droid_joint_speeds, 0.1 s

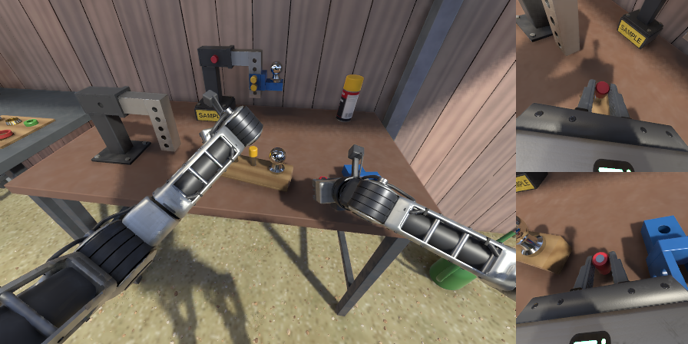R joints 26 50 -44 121 9 -65 -122, 514 -227 29, 82 1 -57, 1 -100 0, 28. L joints 54 -5 -45 72 -17 -92 -118, 635 54 107, 74 35 -58, 42 -91 0, 25. Torso joints 336. Base. Camera 124 -9 418, 76 -8 -65, -11 -99 0

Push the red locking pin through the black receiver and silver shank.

[0.00, 0.00, 0.00, 0.00, 0.00, 0.00, 0.00, 1.00, 0.00, 0.00, 0.00, 0.00, 0.00, 0.00, 0.00, 1.00, 0.000, 0.000, 0.000, 0.00]
